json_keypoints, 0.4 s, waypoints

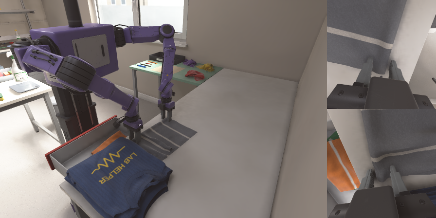R 353 -27 794, 3 0 -100, 99 -16 3, 40. L 407 228 794, 3 0 -100, -98 21 -3, 39. Base. Camera 843 -617 1416, -41 76 -50, 88 48 0
{"right": {"points": [348.8, -26.9, 913.8, 323.2, -22.1, 792.9, 382.3, -31.6, 794.8]}, "left": {"points": [404.4, 228.3, 913.8, 378.4, 234.1, 793.1, 436.5, 221.8, 794.6]}, "base": [0.0, 0.0, 0.000]}

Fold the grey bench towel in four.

{"right": {"points": [356.7, -28.5, 912.1, 341.7, -25.4, 791.7, 378.6, -31.3, 792.7]}, "left": {"points": [412.0, 227.4, 911.8, 394.9, 231.2, 791.4, 434.3, 222.9, 792.3]}, "base": [-0.1, 0.0, 0.000]}
